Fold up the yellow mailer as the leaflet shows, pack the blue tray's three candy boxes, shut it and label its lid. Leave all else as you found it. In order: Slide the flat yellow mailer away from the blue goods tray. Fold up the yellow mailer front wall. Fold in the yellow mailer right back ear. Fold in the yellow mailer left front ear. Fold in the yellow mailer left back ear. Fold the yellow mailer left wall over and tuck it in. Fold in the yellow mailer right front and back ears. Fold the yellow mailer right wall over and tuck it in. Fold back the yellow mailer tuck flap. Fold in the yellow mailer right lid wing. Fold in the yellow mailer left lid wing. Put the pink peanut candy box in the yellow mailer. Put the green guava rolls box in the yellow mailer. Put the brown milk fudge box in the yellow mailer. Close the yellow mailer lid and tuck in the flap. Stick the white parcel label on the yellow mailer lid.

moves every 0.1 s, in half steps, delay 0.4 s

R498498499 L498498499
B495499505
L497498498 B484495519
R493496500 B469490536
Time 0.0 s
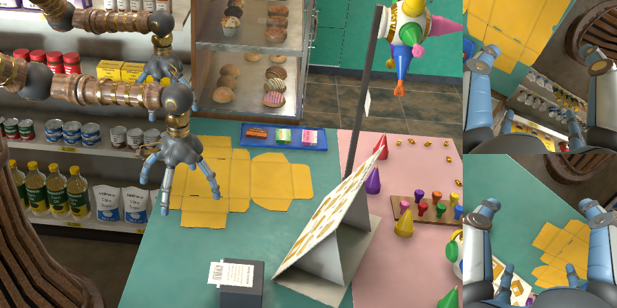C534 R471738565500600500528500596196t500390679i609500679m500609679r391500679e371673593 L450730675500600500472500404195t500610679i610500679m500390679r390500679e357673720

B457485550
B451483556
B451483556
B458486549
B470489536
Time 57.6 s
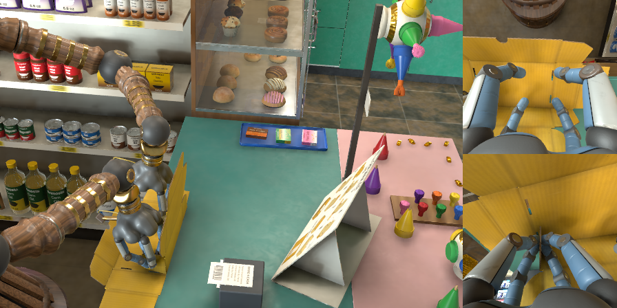C534 R453773527525597492588481544002t500490678i511501678m502511677r491499677e386688442 L445763573491600500437494577085t500553679i552500679m499448679r447500679e411695666

L442528582484500487500t500500501e415484616
L445528577484502487500m500498501e396514604
L450526570486502489500t500499500e391522591
L483532544494498491500e434520546
L524542511504498493500
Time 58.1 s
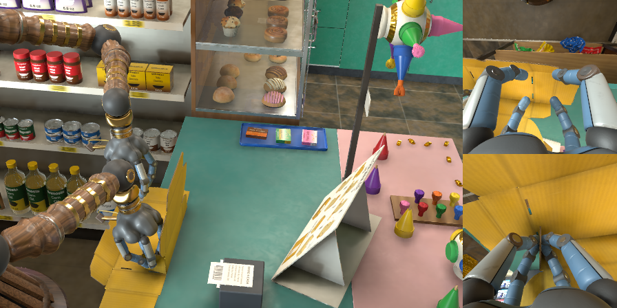C534 R453773527525597492588481544002t500490678i511501678m502511677r491499677e386688442 L432761594515598486437520575075t500548679i547500678m500454678r453500678e397687700

R502522497 L546546492509498494500
L550538489508498495500
L546512492
L543486490500500500500
L543478485495502504500
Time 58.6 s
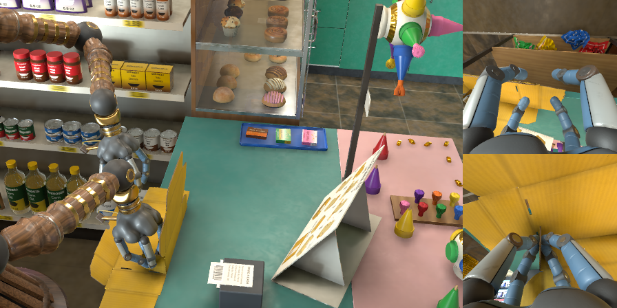C534 R453773527525597492588481544002t500490678i511501678m501511677r491499677e386688442 L429771605525595480440531574076t500548679i548500679m500452679r452500679e377691717

L545480479491502511500
L540484464486504517500i500498500e530490476
L533490450480504523500e531500467
L518496440479504529500i501496500
L504502438479504532500
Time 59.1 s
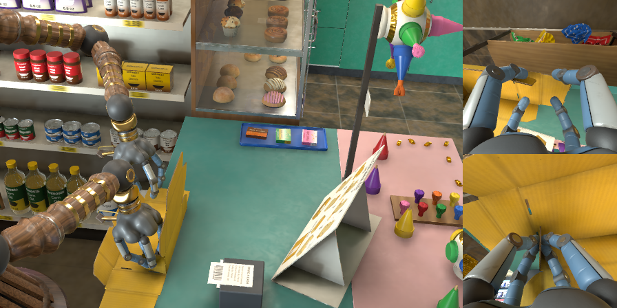C534 R453773527525597492588481544002t500490678i511501678m501511677r491499677e386688442 L441771602523595480440530574076t500548679i548502679m500452679r452500679e384692712

L513506487480504523500i502496501
L534510553483502508500
L543510592487500501500i502499501e457510541
L539508597492498502500i500501500e463500538
L548504577496498499500
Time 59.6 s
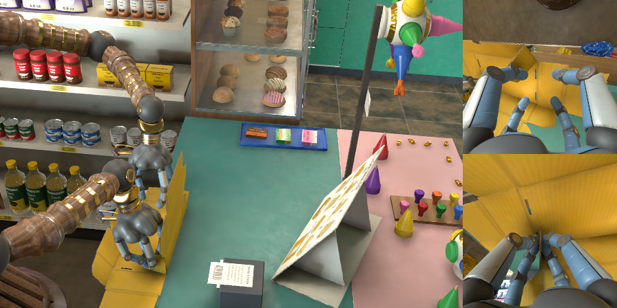C534 R453773527525597492588481544002t500490678i511501678m502511677r491499677e386688442 L446770588497593463436527572076t500548679i547499678m500452679r452500679e392693702

L560504546498500499500i499502499
L561504506
L550502471i500501500
L515500455e534490470
L475500455504500498500e511494490
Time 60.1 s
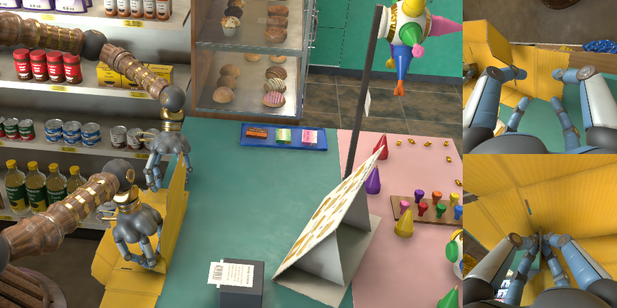C534 R453773527525597492588481544002t500490678i511501678m501511677r491499677e386688442 L459771610496589454436533569076t500548679i548499679m500452679r452500679e384696710

L446498472504500498500e489504510
L431498489504498501500t500501499i501500500m501499500r499500500e478504524
L437500480510500499500t500505499i504500500m502495500r496500500
L449498457517500499500t500505500
L465498432523502498500i505500500m502495500
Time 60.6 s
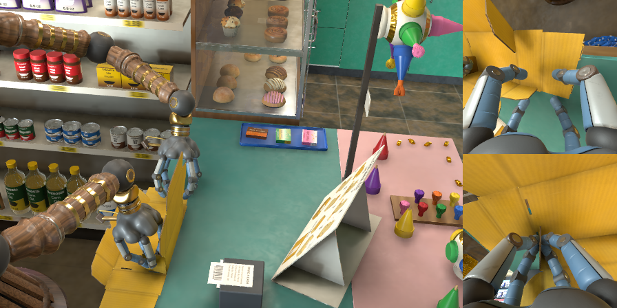C534 R453773527525597492588481544002t500490678i511501678m502511677r491499677e386688442 L463772602496589455436532570076t500547679i548500679m499452679r452500679e391694703

L481502416527502499500i507501501e579468423
L489508414525502498500i507503501m503496501e577474412
L489514419520502499500m506490503e564486413
L484508447514502500500i503501501m503494502
L473504475
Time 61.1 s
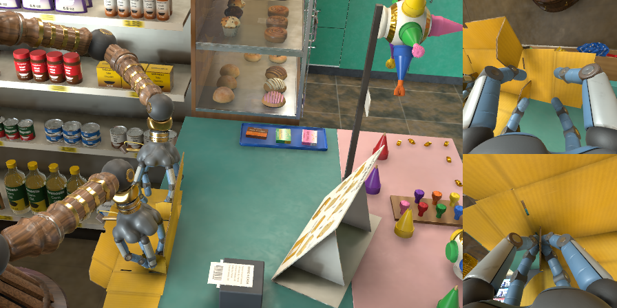C534 R453773527525596492588481544002t500490678i511501678m501511677r490499677e386688442 L450771593497595468435523573081t500552679i550499678m496452677r449500679e393692702

L477502492i501500501
Lm500499500
L498500499m499500500
Li500499500
Li499500500m499501500
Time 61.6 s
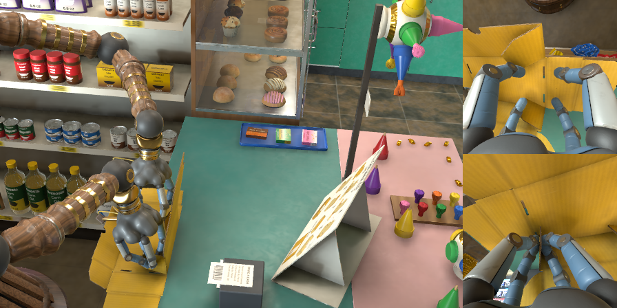C534 R454773527526596492588480544002t500490677i511502678m501511677r490499677e386688442 L446773579498598480436514576088t500552679i554501679m502445680r448500679e406688687

Li499499500m498502499
L500502500
Lm498502499
L500502500
Li500500499m498501500
Lm498501500
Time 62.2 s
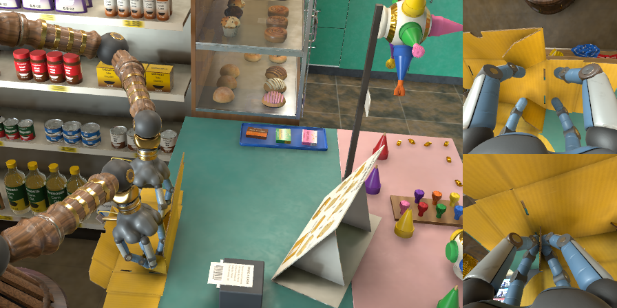C534 R454773527526596492588480544002t500490677i511502678m501511677r490499677e386688442 L445773578498598480436514576087t500552679i553500679m501446679r448500679e405688687

Li500500499
hold
L504498517497498501500m497501500e495486518
L511492560484494502500e460492569
L509484592471488505500t500504500i505500501m498497500r495500500e422506609
L479484591461474508500t500507500i508500501m499491500r492500500e401502622
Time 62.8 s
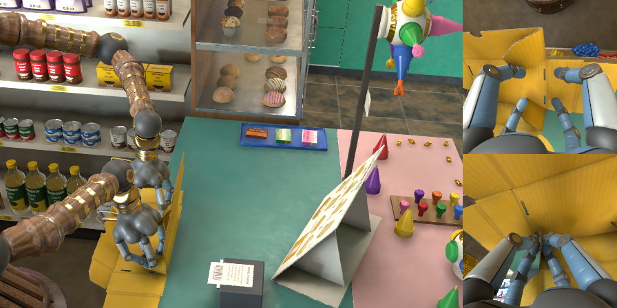C534 R454773527526596492588480544002t500490677i511502678m501511677r490499677e386688442 L445773578498598480437514576086t500552679i552500678m501447679r448500679e405688687

L451486575459462512500m501492501e394486619
L434486562459454516500m501495500e387476611
L421486551456448519500e381468602
L422494540456444524500e371498581
L429504528458444528500m501500500e359544556
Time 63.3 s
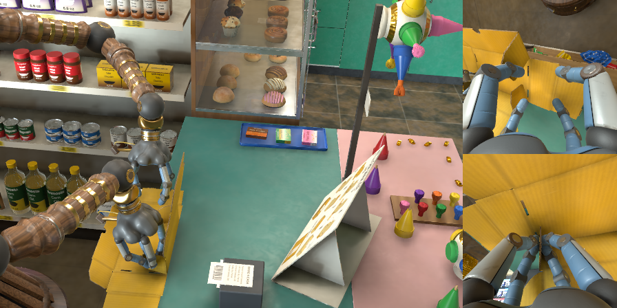C534 R454773527526596492588480544002t500490677i511502678m501511677r490499677e386688442 L443770596499591457425528560094t500557679i557500679m498443679r443500679e390687708

L439512517459442530500e352572533
L446518510458440532500e350582514
L452524504455440535500e352584497
L463530502455440535500e358582479
L477542499455442533500e371586459
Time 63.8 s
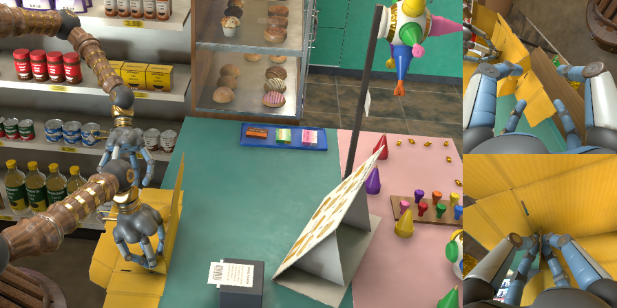C534 R454773527526596492588480544002t500490677i511502678m501511677r490499677e386688442 L424768607514568428403522502099t500559679i559500679m500440679r441500679e355686733

L492560497457450529500e382600435
L514556493467464521500
L538528486485484509500
L550502485502498501500
L546486487508506498500
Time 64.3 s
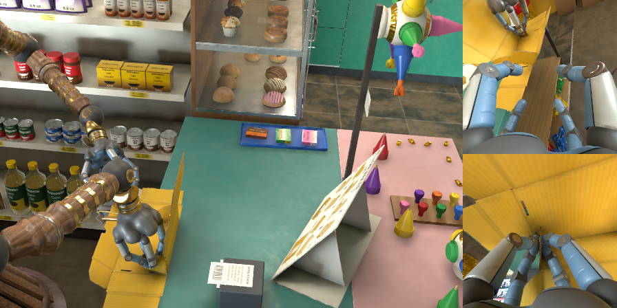C534 R454773527526596492588480544002t500490677i511502678m501511677r490499677e386688442 L415776608541543419418479447099t500559679i560500679m500440679r441500679e314709730

L531470489512512493500
L512454496518516490500
L501446496523522486500e577420550
L497450493525530480500e567432536
L498460492524534475500m501500500e556450520
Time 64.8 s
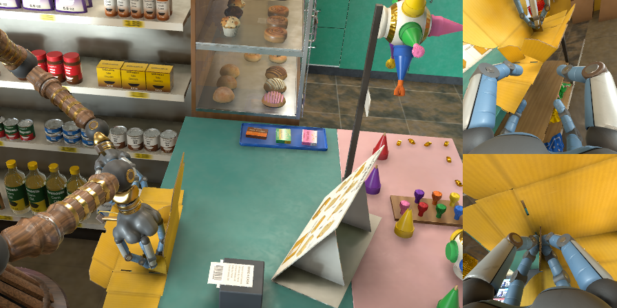C534 R454773527526596492588480544002t500490677i511502678m501511677r490499677e386688442 L426779605546539420424470442099t500559679i560500679m500440679r440500679e314721722

L500470488524540470500
L502476487525544469500m502500500
L504476486524544468500
L505482489521542468500t500505500i505500500m502495500r495500500
L503496492516540465500t500508500i508500500m503489500r492500500
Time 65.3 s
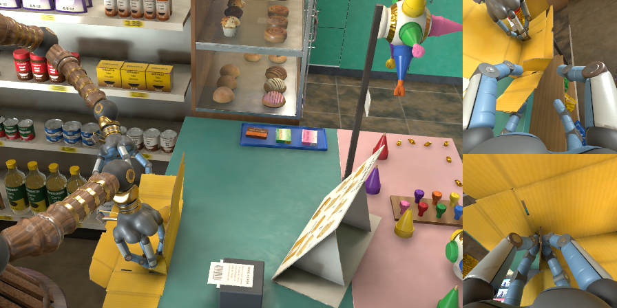C534 R454773527525596492588480544002t500490677i511502678m501511677r490499677e386688442 L426767604532549419408497461100t500559679i560500679m499440679r440500679e333703732

L502506497513540461500m503488500
L507508497513538461500m503489500
L508506495513538461500e525502490
L512504493512538460500t500501500e528500490
L514502493513536458500
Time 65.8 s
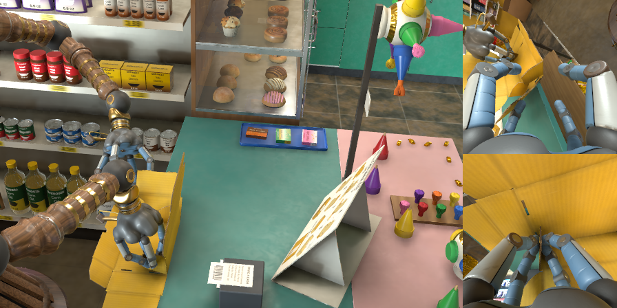C534 R454773527525596492588480544002t500490677i511502678m501511677r490499677e386688442 L426764601517558420406533503110t500565679i565500679m500436679r435500679e346697732

L513502487511534457500m501499500
L514504485511528454500t500505500i506500500m501495500r494500500
L512508482510520452500t500508500i509500500m501492500r491500500e502510494
L509512479508512448500m501491500e486518496
L507514474503504444500i504500500e461542491
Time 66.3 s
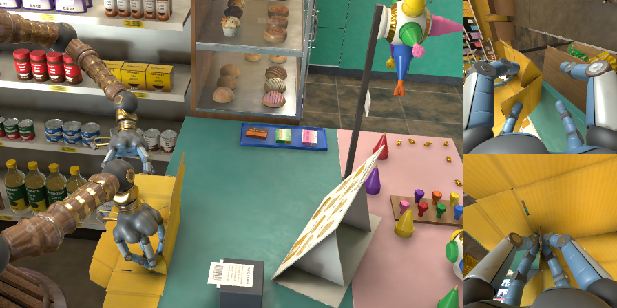C534 R454773527525596492588480544002t500490677i511502678m501511677r490499677e386688442 L429766600512562422433563540120t500568679i567500679m501428679r433500679e351697729

L504514464497500450500e448568478
L504514450493496462500m501498500e452582464
L503514452494496477500e466572461
L506510468498496489500m502499500e481548471
Li494497502
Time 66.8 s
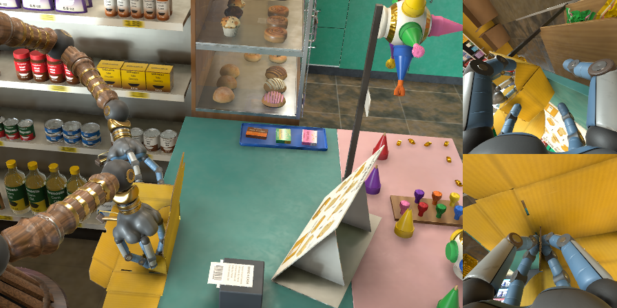C534 R454773527526596492588480544002t500490677i511502678m501511677r490499677e386688442 L433769595531556423476583551134t500575679i575500679m500421679r424500679e348703727

Li491496503m503500500
Li489495503
Li487494504m502500501
L502506489502490497500t500502500i488493504m502498501r498500500
L501502503508490498500i487492504
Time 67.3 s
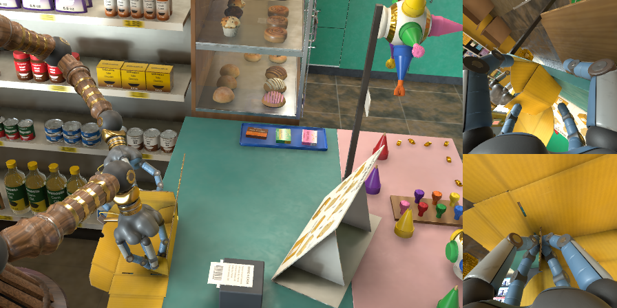C534 R455773526526596492588480544002t500490677i510502678m501511677r490500677e386688442 L434769589536548420489587548134t500575679i583504677m500422678r424500679e346709724

L500500512513490502500i487493503
L497496519515492503500i488497501
L497502519511492502500m502500500
L498516511504492498500i498503499m502502500
L499528502499494494500i506504499m501503500
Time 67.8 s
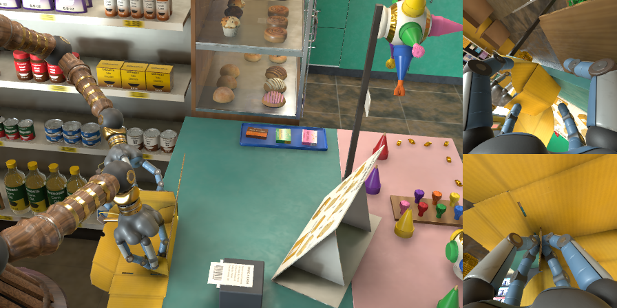C534 R455773526526596492588480544002t500490677i511502678m501511678r490500677e386688442 L433769590536552422488585551136t500577679i579497680m500421679r423500679e346708725

L500530500497496493500i508504499
L495528497493490496500m501503500
L490520489488476500500m501503500e417574458
L485512483483468501500e396590440
L484508477480464501500m500502500e391588429
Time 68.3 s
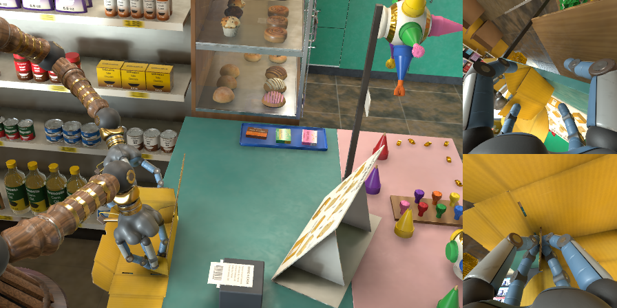C534 R455773526526596492588480544002t500490677i511502678m501511678r490500677e386688442 L433773594540555426487583554137t500577679i573498680m501420679r423500679e340713723

L488506478484470502500m500501500e410572429
L494500487493484500500e453538458
Le490512486
Lm501497501
hold
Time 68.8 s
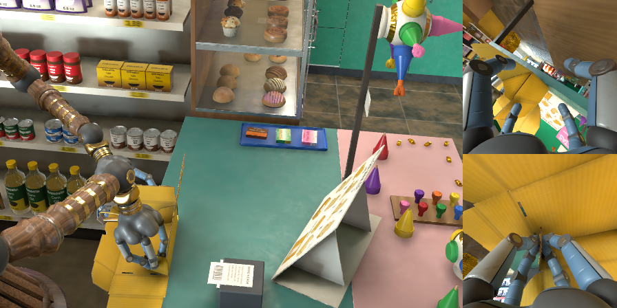C534 R455773526526596492588480544002t500490677i511502678m501511678r490500677e386688442 L431777590558543431476590536134t500577679i577500679m500424679r423500679e318731712

L499500497501500503500t500496500i496500500m501505501r504500500
L501494496499500504500t500491500i490500500m501505500r510500500e514496504
L502488494499500504500t500489500i489500500r511500500e522492510
L502488494501502506500t500496500i495500500m501505500r505500500e524490511
L501488496499502504500t500499500i499500500m501502500r502500500e521492509
